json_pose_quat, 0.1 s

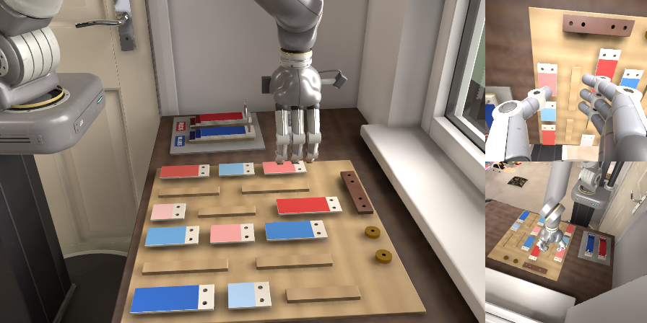R 610 -39 102, 0 -1 -100, 10 -99 1, 52, tips 0 -38 176, 30 37 178, 0 37 178, -30 37 178. Camera 549 -877 548, -5 86 -50, 100 4 -2
{"arm": {"position": [0.610, -0.039, 0.102], "rotation": [0.004, 0.999, 0.050, -0.003], "gripper": 0.052, "thumb": [0.000, -0.038, 0.176], "index": [0.030, 0.037, 0.178], "middle": [0.000, 0.037, 0.178], "ring": [-0.030, 0.037, 0.178]}}

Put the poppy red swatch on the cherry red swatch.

{"arm": {"position": [0.635, -0.085, 0.099], "rotation": [0.006, 0.999, 0.048, -0.001], "middle": [0.000, 0.036, 0.178]}}
